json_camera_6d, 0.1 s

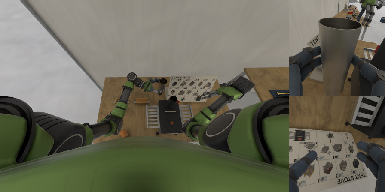R 481 -4 729, -38 29 88, -89 14 -43, 76, tips 0 -47 145, 12 46 147, -12 46 147. L 137 -80 750, 95 -7 29, 19 90 -40, 47, tips 0 32 144, 12 -32 146, -12 -32 146. Base. Head 0 66. Camera 969, 0 -41 -91
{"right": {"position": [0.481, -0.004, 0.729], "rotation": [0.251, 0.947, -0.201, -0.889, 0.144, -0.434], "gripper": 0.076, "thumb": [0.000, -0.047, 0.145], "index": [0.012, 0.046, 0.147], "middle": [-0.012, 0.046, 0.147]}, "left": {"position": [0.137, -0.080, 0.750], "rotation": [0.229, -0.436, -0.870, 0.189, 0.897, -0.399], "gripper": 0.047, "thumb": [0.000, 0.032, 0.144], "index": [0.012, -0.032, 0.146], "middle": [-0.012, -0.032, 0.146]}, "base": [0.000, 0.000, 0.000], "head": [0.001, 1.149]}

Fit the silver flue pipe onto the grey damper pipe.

{"right": {"position": [0.481, -0.004, 0.729], "rotation": [0.251, 0.947, -0.201, -0.890, 0.144, -0.433], "gripper": 0.077, "thumb": [0.000, -0.047, 0.145], "index": [0.012, 0.046, 0.147], "middle": [-0.012, 0.046, 0.147]}, "left": {"position": [0.147, -0.095, 0.667], "rotation": [0.215, -0.448, -0.868, 0.236, 0.886, -0.399], "gripper": 0.032, "thumb": [0.000, 0.001, 0.133], "index": [0.012, -0.006, 0.138], "middle": [-0.012, -0.007, 0.139]}, "base": [0.000, 0.000, 0.000], "head": [0.001, 1.149]}
